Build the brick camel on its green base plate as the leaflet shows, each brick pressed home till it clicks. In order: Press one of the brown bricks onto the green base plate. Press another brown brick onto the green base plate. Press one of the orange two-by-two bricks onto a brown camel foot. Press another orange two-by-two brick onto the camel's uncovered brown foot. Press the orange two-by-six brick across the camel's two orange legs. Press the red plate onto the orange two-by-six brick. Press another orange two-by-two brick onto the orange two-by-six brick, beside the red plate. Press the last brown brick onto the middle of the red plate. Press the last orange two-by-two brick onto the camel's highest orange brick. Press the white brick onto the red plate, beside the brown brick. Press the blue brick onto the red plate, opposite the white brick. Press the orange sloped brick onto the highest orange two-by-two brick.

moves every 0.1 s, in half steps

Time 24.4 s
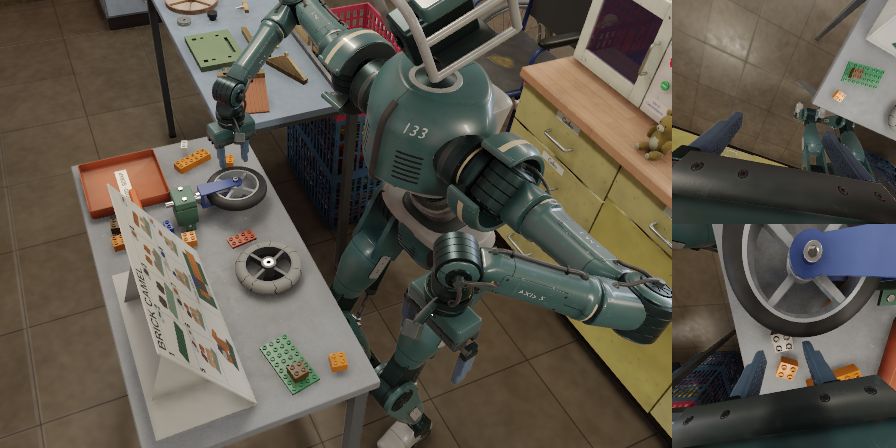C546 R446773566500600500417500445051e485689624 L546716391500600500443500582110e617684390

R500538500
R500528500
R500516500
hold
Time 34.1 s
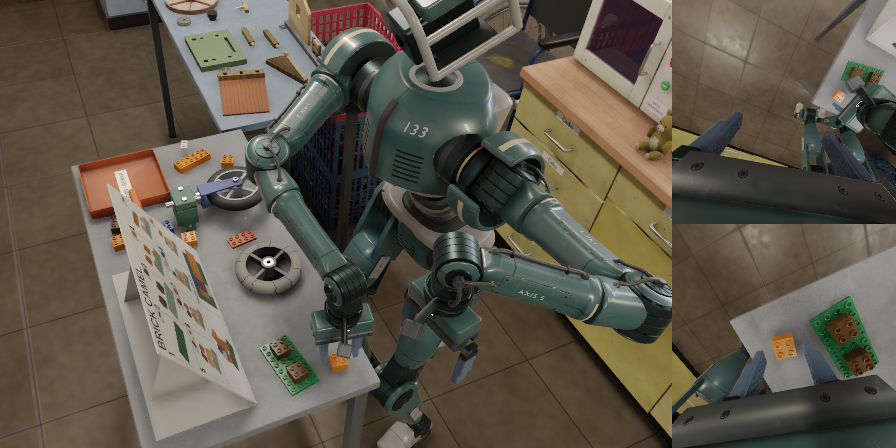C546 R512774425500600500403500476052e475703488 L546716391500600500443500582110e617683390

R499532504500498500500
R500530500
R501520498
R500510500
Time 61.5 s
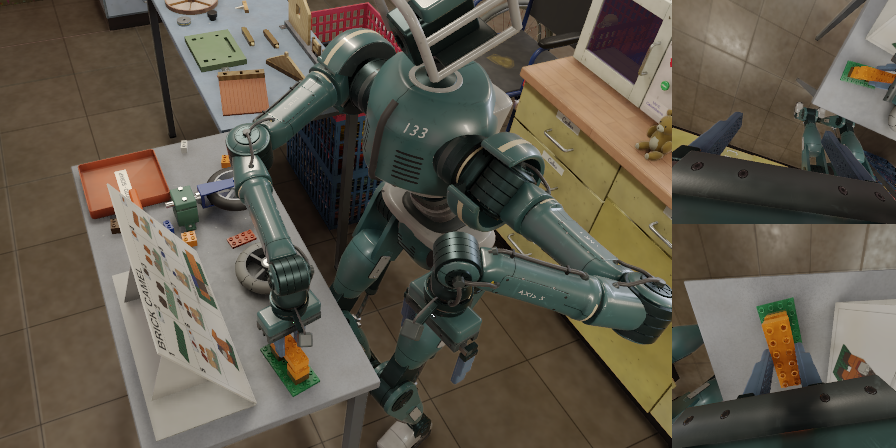C546 R487766424500600500417500444030e466702495 L546716391500600500443500582110e617684390

R504506499
R500506500
R500508500
R500508500
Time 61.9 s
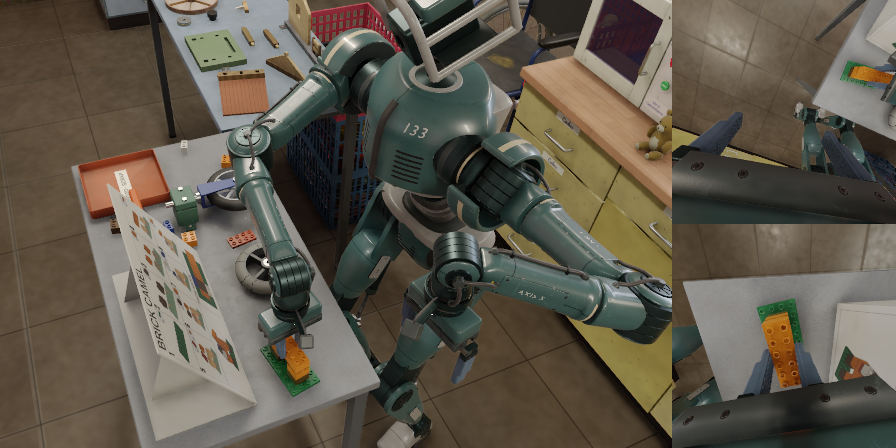C546 R488767424500600500417500444030e466703495 L546716391500600500443500582110e617684390

R500510500
R500516500
R499528502502500501500
R501538504504500501500
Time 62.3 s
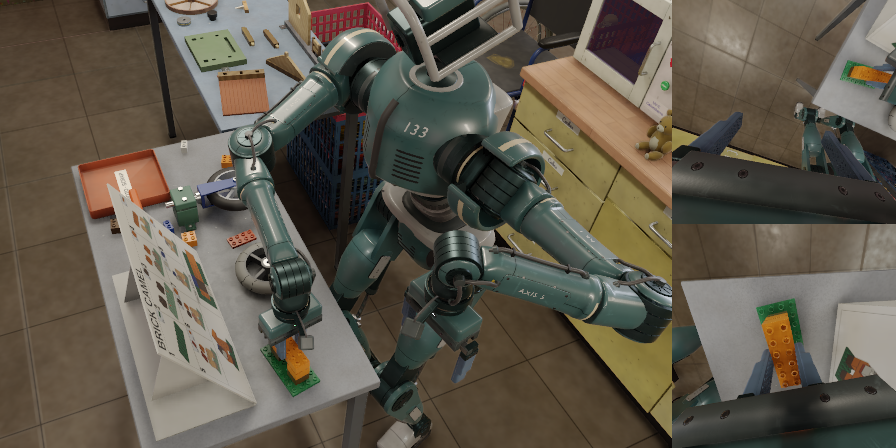C546 R488768424499600500417500444030e467703494 L546716391500600500443500582110e617684390

R501540504
hold
hold
R499518502503500499500
R500504500501500498513
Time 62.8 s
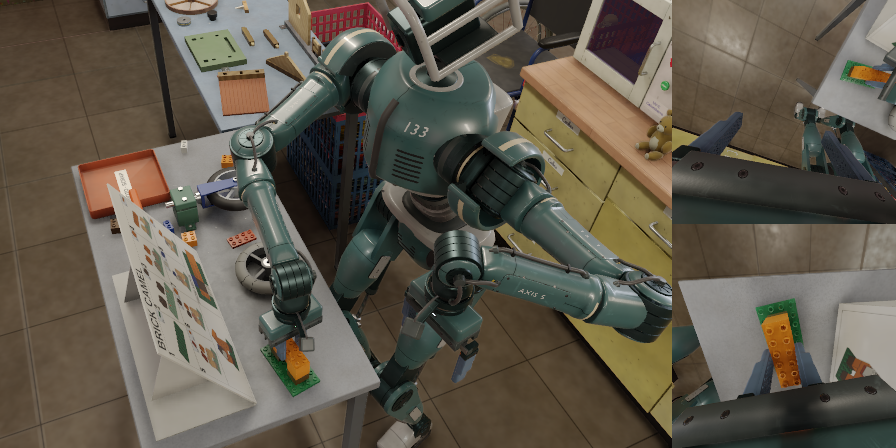C546 R488769424499600501417500444030e467703494 L546716391500600500443500582110e617684390

R500502500
R500500500
hold
hold
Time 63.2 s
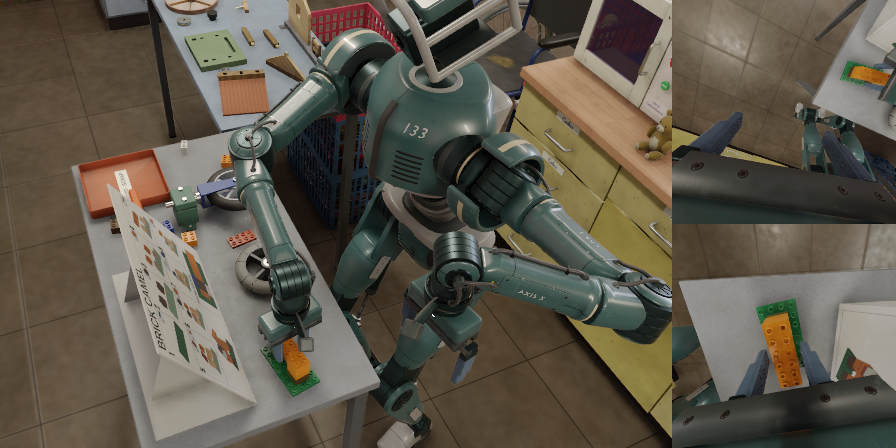C546 R488769424500600501417500444043e467703494 L546716391500600500443500582110e617684390

hold
R499484502
R497468510
R488460532
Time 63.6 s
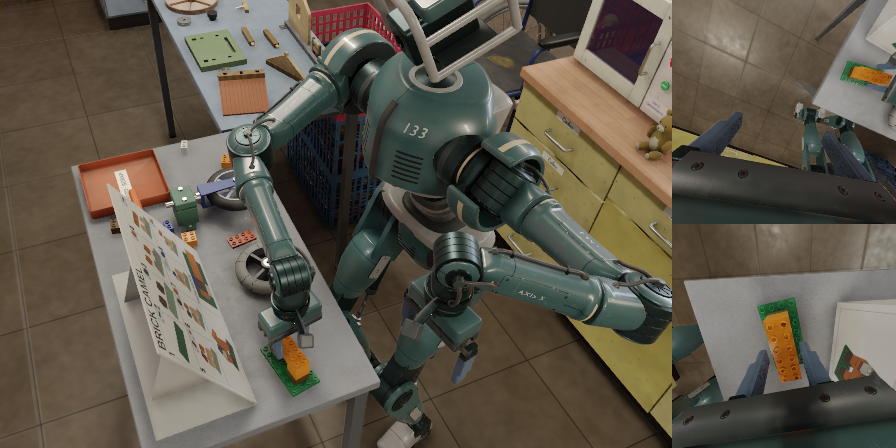C546 R488766424500600501417500444043e465702495 L546716391500600500443500582110e617684390

R476464557500500500508
R466472584
R461482597500500500518
R461490605
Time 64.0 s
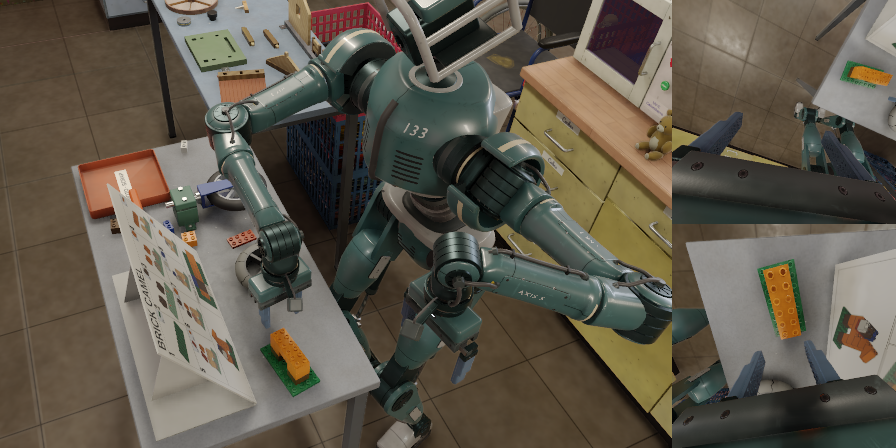C546 R481759440499600500417500444060e452698509 L546716391500600500443500582110e617684390

R460494607500502500517
R458498606
R458500606501500498510
R461504605
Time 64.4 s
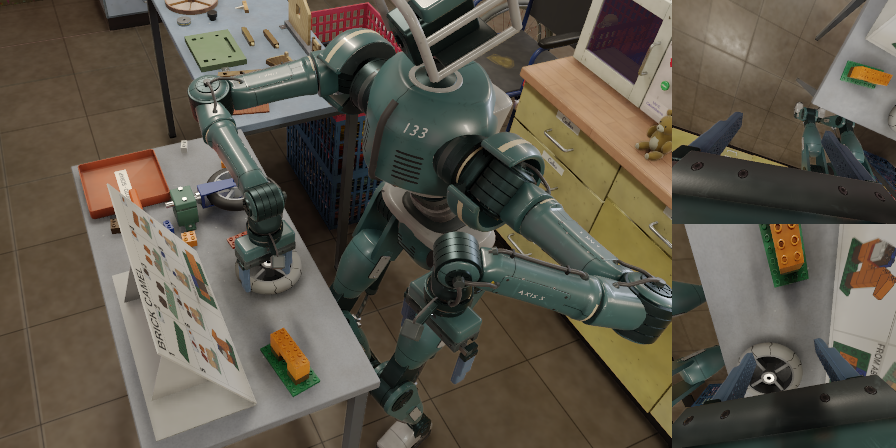C546 R474758460499600500417499445081e442697531 L546716391500600500443500582110e617684390

R460508607502500501500
R461514605
R460518603
R462526601
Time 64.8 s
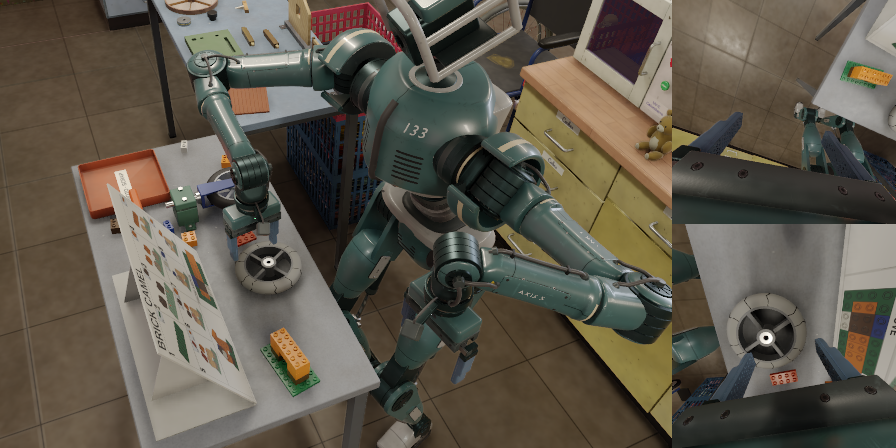C546 R465761485500600500417500445084e439697555 L546716391500600500443500582110e617684390

R463534598
R466542590e519504600
R469544578e521500580
R478538556
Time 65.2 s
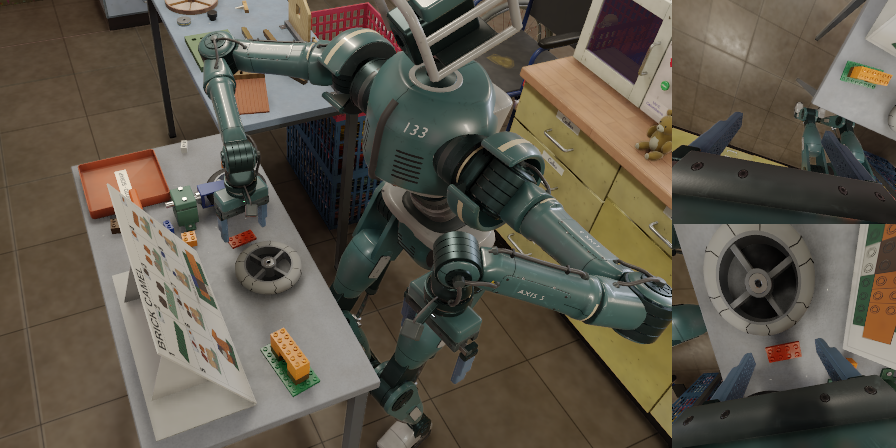C546 R458768503500600500417500445084e443698576 L546716391500600500443500582110e617684390

R489528530500502500500
R496514513
hold
R500500500
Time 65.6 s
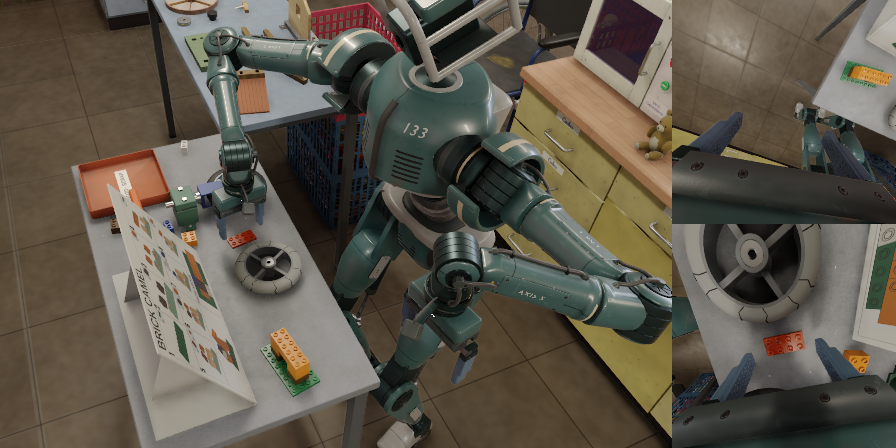C546 R456773509500600500416500445084e444698581 L546716391500600500443500582110e617684390

hold
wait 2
R498518499
R497534501
R499538502
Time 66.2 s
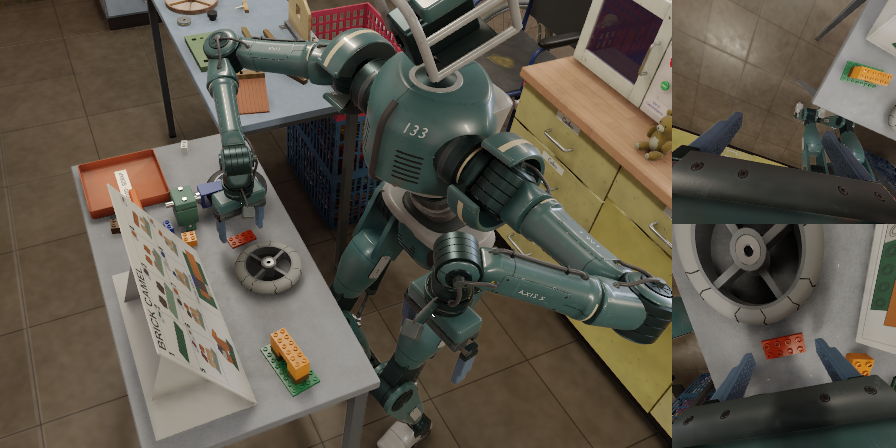C546 R456777509500600500416500445084e444700580 L546716391500600500443500582110e617684390

R500532500
R500520500
hold
hold
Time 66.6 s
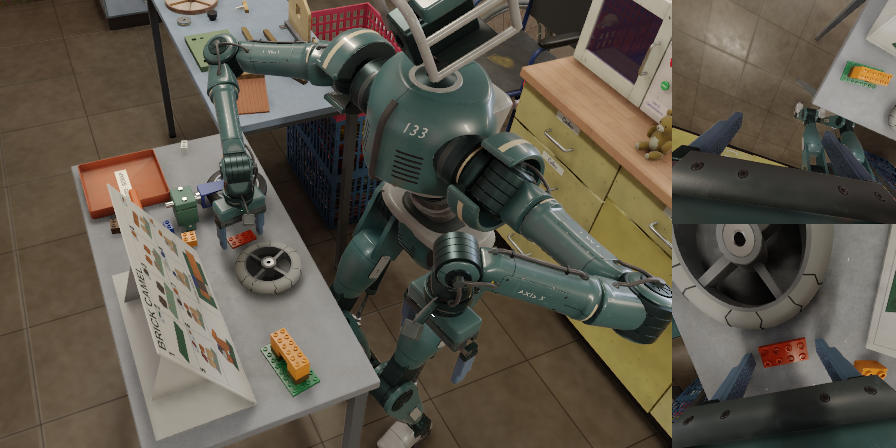C546 R456781509500600500416500445084e444702579 L546716391500600500443500582110e617684390

R500500500500500500468
hold
hold
hold
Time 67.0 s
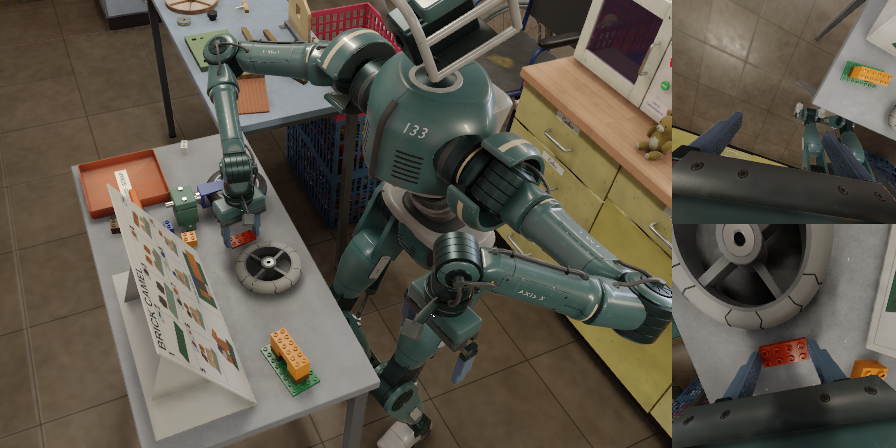C546 R456781509500600500416500445063e444702579 L546716391500600500443500582110e617684390

hold
hold
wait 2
R501484496
R503464490
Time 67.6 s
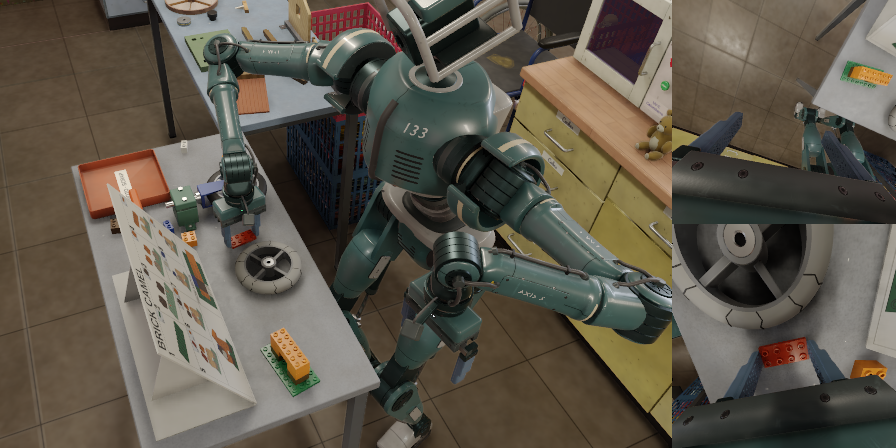C546 R456780509500600500416500445062e444702579 L546716391500600500443500582110e617684390

R509442471
R516428455
R523420438
R528424429e479470426
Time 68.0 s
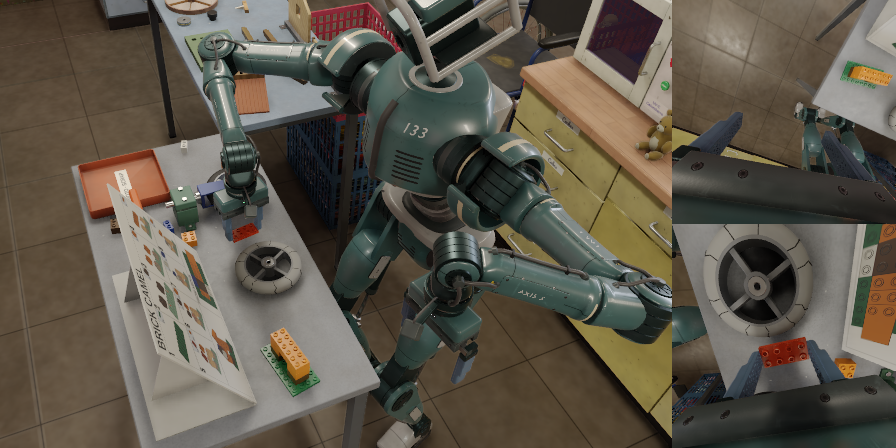C546 R459766500500600500416500445062e441698572 L546716391500600500443500582110e617684390

R531434420
R533446414
R537460407
R539472401
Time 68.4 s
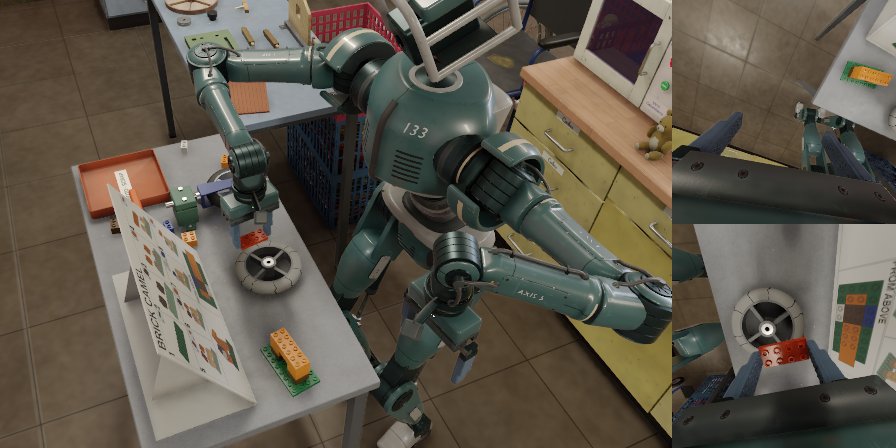C546 R466754482500600500416500445062e438693551 L546716391500600500443500582110e617684390

R540486397
R540494397
R540500397498498499500
R540504397
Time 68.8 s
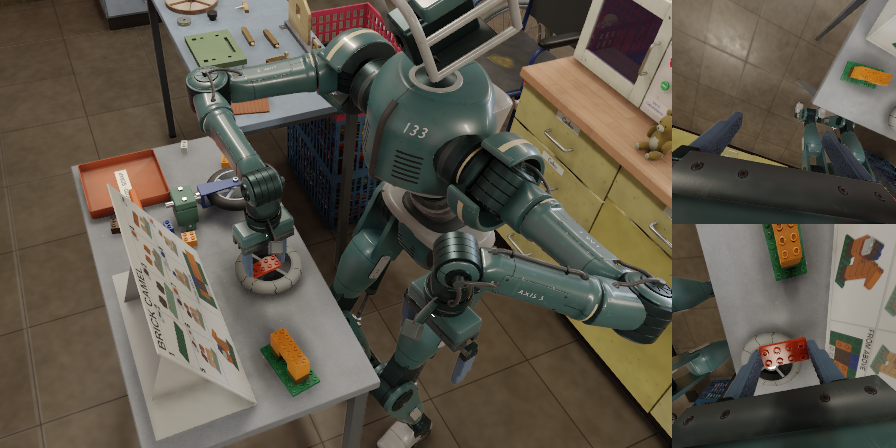C546 R474752460500600501417500445062e443693528 L546716391500600500443500582110e617684390

R540510397
R540514399
R540520399
R540524399
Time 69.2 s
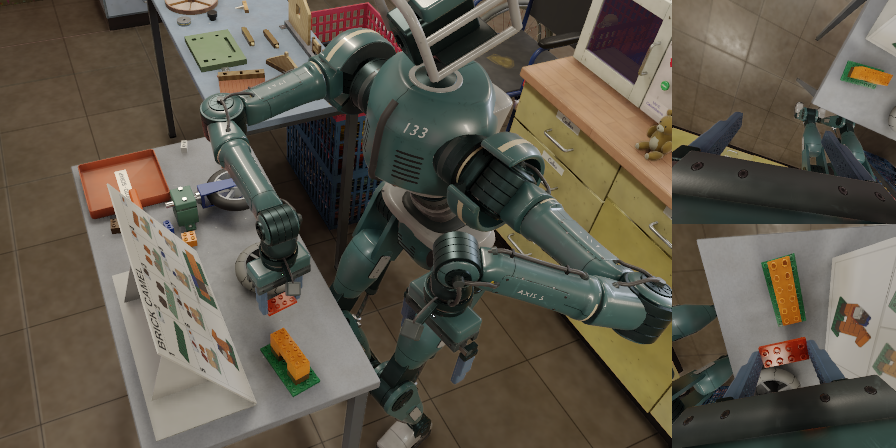C546 R483754439500600501417501445062e453695507 L546716391500600500443500582110e617684390

R535530406
R529534419
R519532445
R510526469
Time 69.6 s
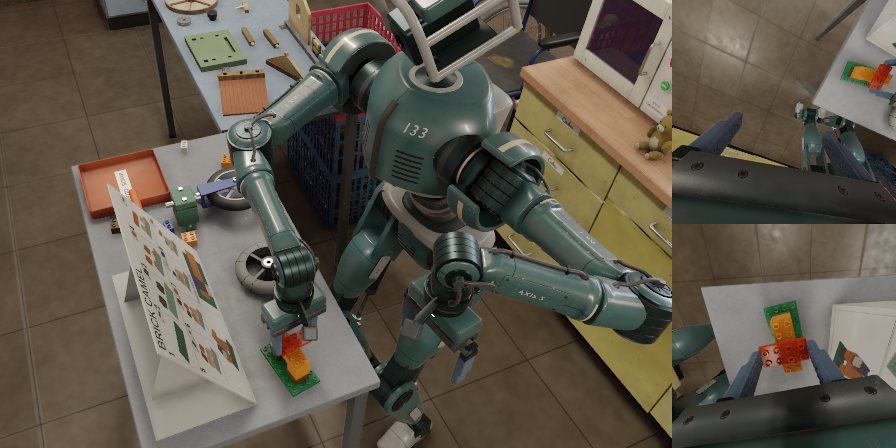C546 R490760422500600501417500445062e467699493 L546716391500600500443500582110e617684390

R502516488
R499506497500498500500
hold
hold
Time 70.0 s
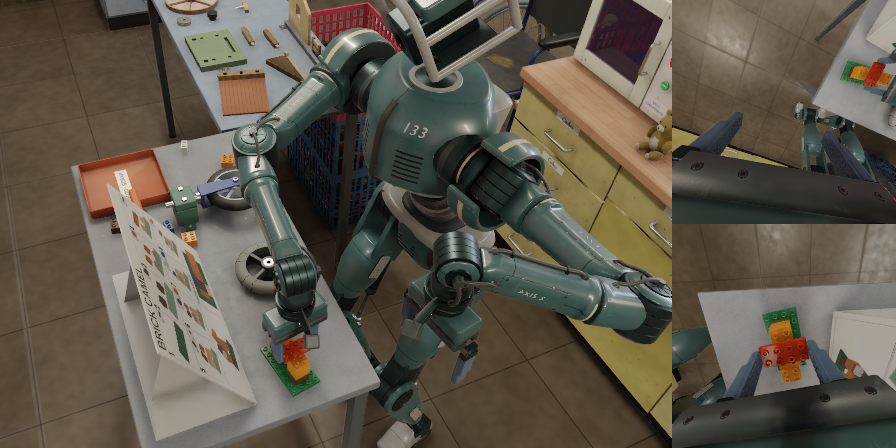C546 R490762420500600500417500444062e469700492 L546716391500600500443500582110e617684390

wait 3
R500502500
R500504500
R500506500
R500506500
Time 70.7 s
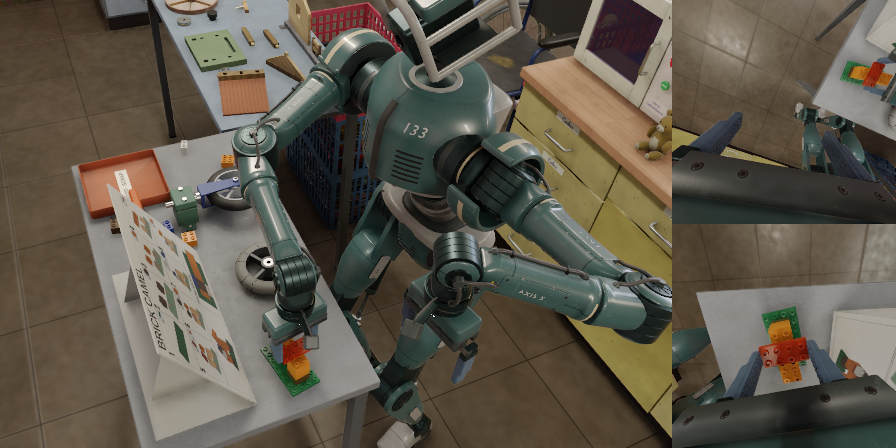C546 R490763420500600500417500444062e469700492 L546716391500600500443500582110e617684390

R500508500
R500508500
R500510500
R500514500
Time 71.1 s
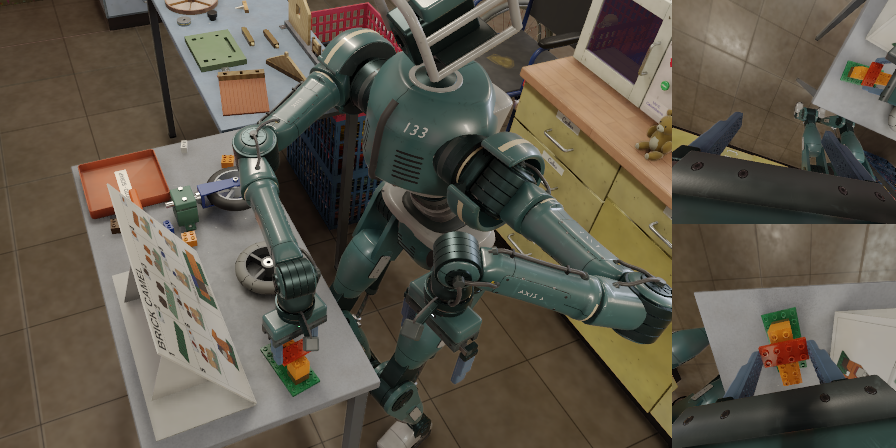C546 R490764420500600500417500444062e469701492 L546716391500600500443500582110e617684390

R499522502502500501500
R499528504
R499526504
hold
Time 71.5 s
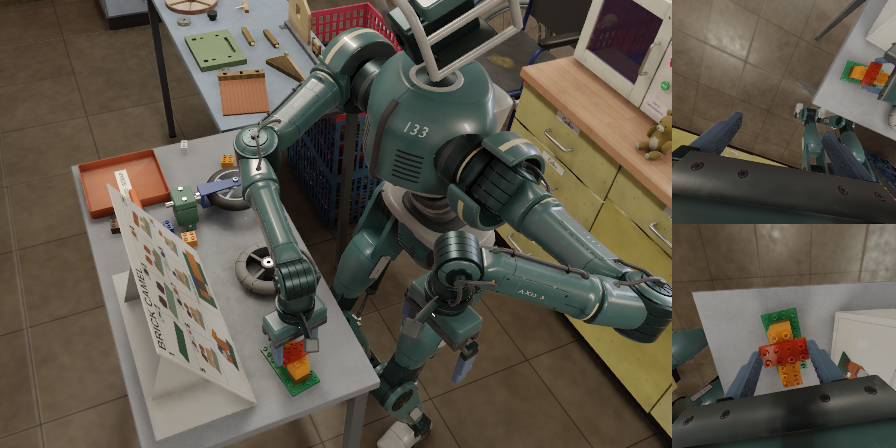C546 R490765420500600500417500444062e469701492 L546716391500600500443500582110e617684390

R499524504504500501500
hold
hold
R499514502500500500500
R500504500500500500513
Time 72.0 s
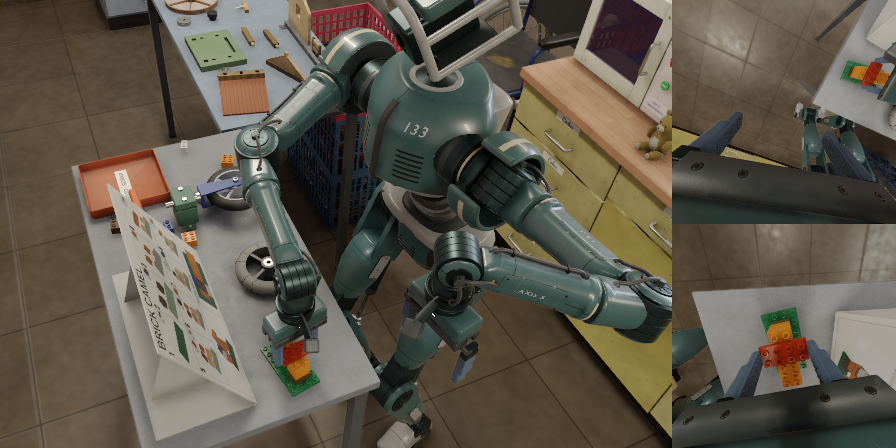C546 R490765420500600501417500444062e469701492 L546716391500600500443500582110e617684390

R500502500
R500500500
hold
hold
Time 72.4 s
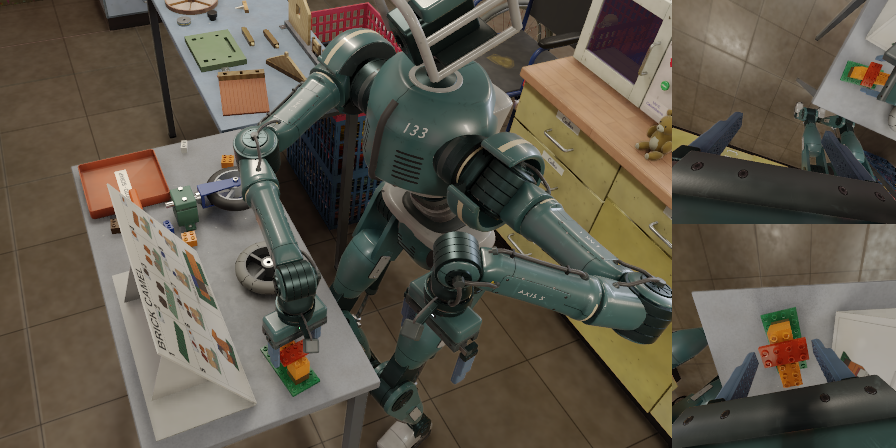C546 R490765420500600501417500444075e469701492 L546716391500600500443500582110e617684390

hold
R497486501
R496472507500502500500
R485464529500506500500
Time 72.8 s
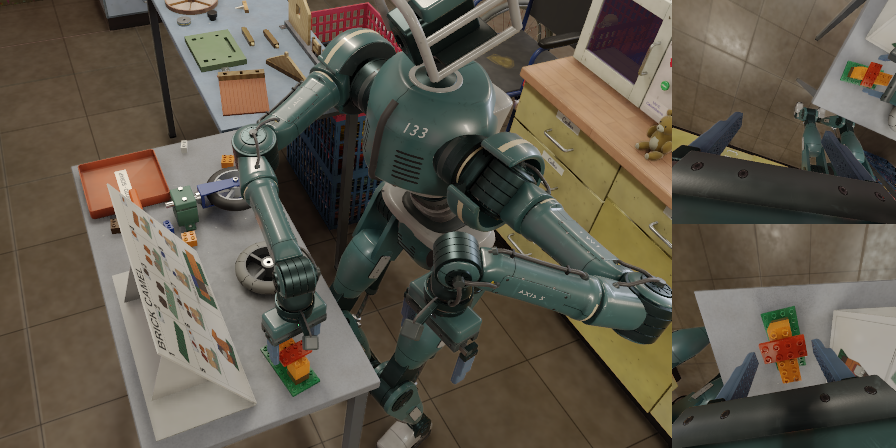C546 R490762421499600501417500444075e468699492 L546716391500600500443500582110e617684390

R471468554500508500496
R456476574500512500500
R450484585500512500490
R446488592501510498500
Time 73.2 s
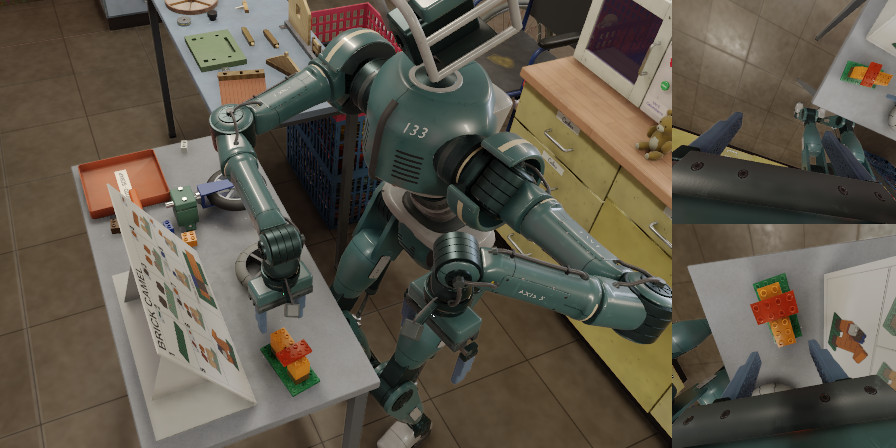C546 R482757435499600500413499451064e455696505 L546716391500600500443500582110e617684390

R444492593501508498493
R442496593502506501500
R442500591502504501495
R440502590
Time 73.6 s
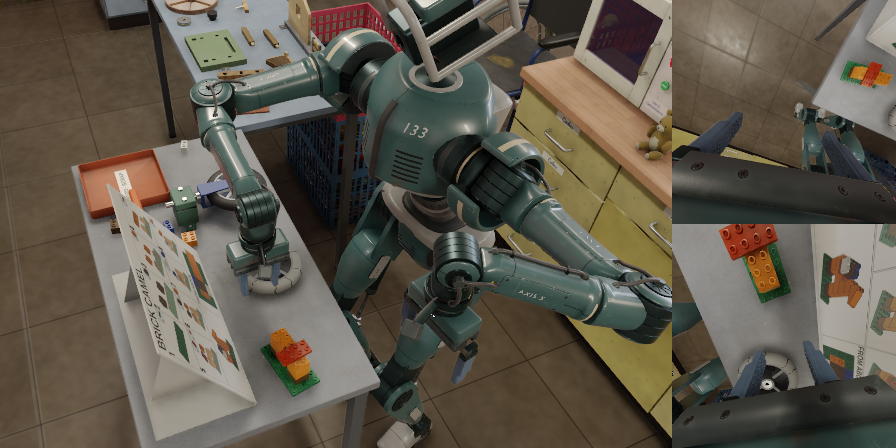C546 R470755455499600500411500455052e444695525 L546716391500600500443500582110e617684390

R439502590
R439504590
R439504588502502501500e485488594
R438506585502506501500
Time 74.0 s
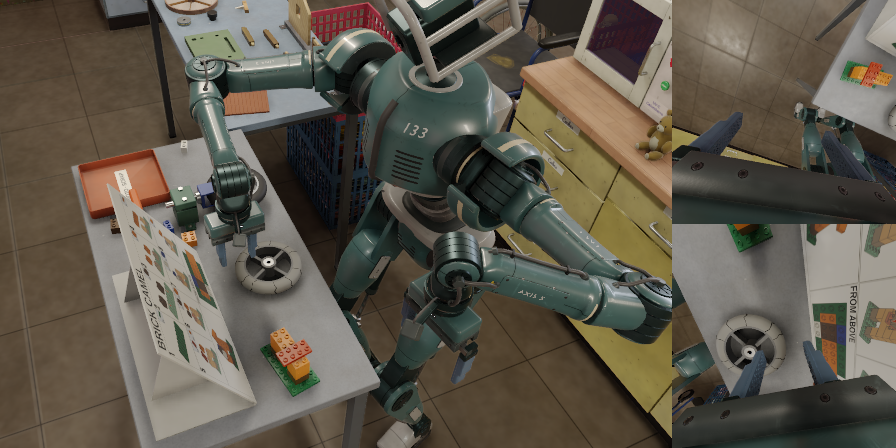C546 R457756474500600500410500456052e439694546 L546716391500600500443500582110e617684390

R436508585500508500500
R433514582500508500500
R431522579500508500500
R429532574503508499500
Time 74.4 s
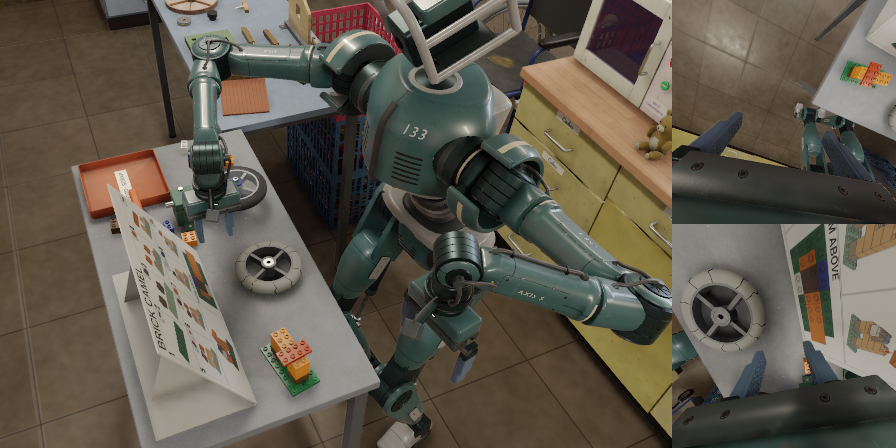C546 R443759491500600500408500461052e440694566 L546716391500600500443500582110e617684390

R427540567502510501500
R431546554500510500500
R440548546500508500500
R458540529e506508514
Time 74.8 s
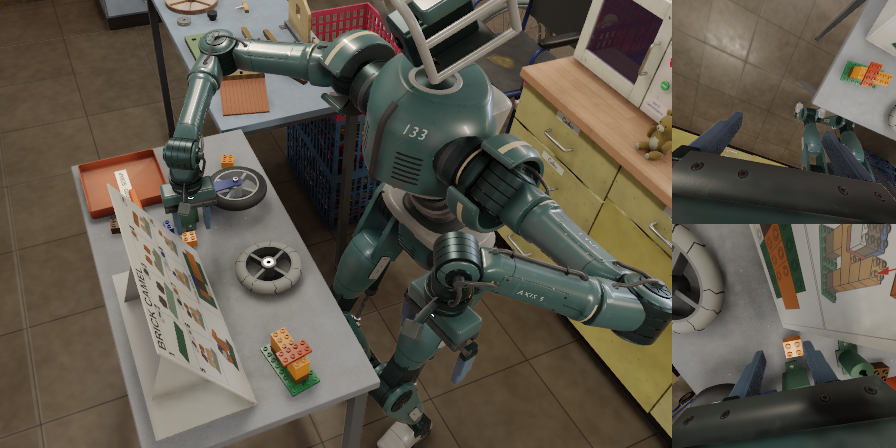C546 R428768504501600500406501467052e442697576 L546716391500600500443500582110e617684390

R476528516e503502505
R490516505499502502500
hold
hold
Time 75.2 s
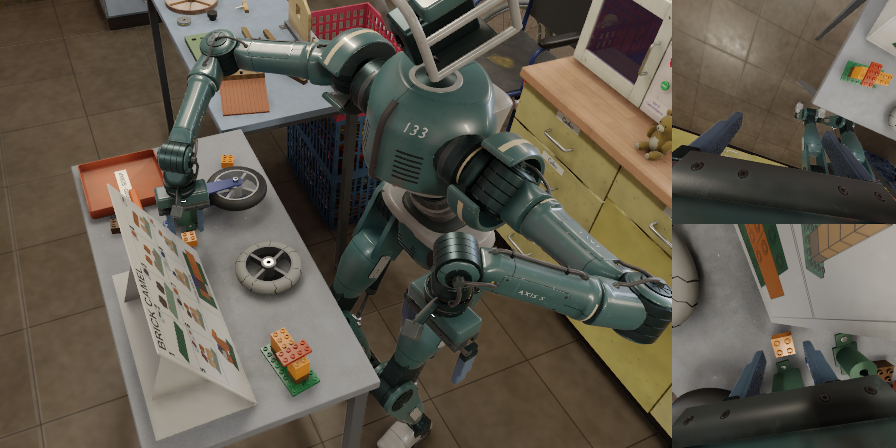C546 R425772506500600500405500468052e443698577 L546716391500600500443500582110e617684390

hold
hold
R500516500
R500532500
R502538501501498498500
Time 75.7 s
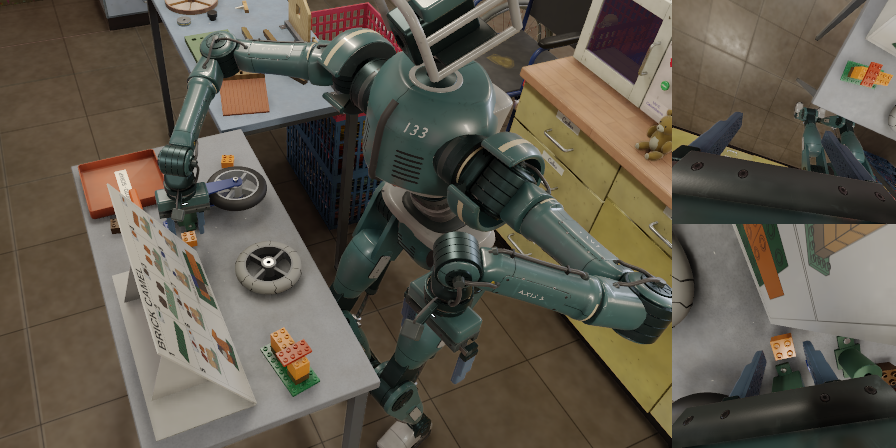C546 R425774506500600500405500469052e443699576 L546716391500600500443500582110e617684390

R502532501
R500520500500500500500
hold
hold
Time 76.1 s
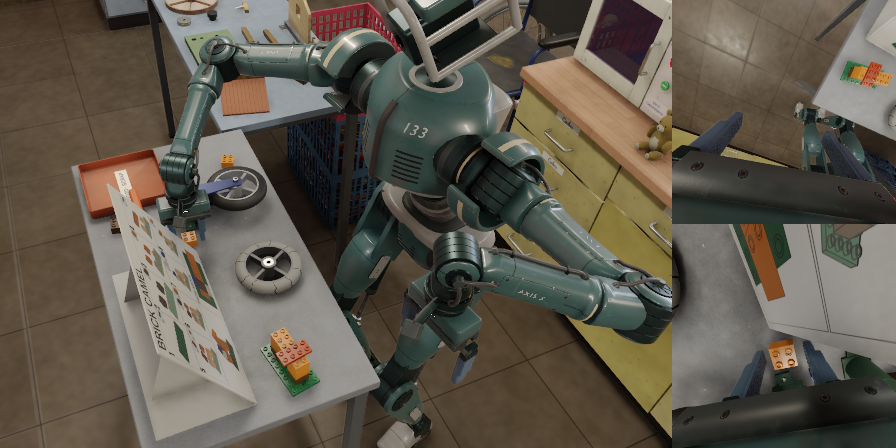C546 R425780506500600500405500468052e443701575 L546716391500600500443500582110e617684390

R500500500500500500468
hold
hold
hold
